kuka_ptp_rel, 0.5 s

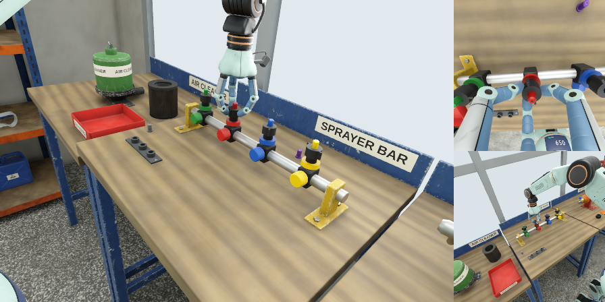R joints -11 40 69 -2 65 138, 587 117 127, -1 0 -100, -60 -80 1, 24, tips 0 -18 145, 15 19 144, -17 5 146. Torso joints 274. Base. Camera 93 -353 395, 62 60 -50, 73 -68 8

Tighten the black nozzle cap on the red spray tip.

PTP_REL {A1 0.10, A2 -0.20, A3 0.29, A4 0.41, A5 -0.10, A6 11.03}
GRIP(38.0)
SET_thumb({thumb_x 0.0, thumb_y -25.4, thumb_z 9.4})
SET_index({index_x 25.5, index_y 23.6, index_z 13.3})
SET_middle({middle_x -37.0, middle_y 18.1, middle_z 17.7})
SET_base({forward 0.3, left 0.1, turn_left 0.01})
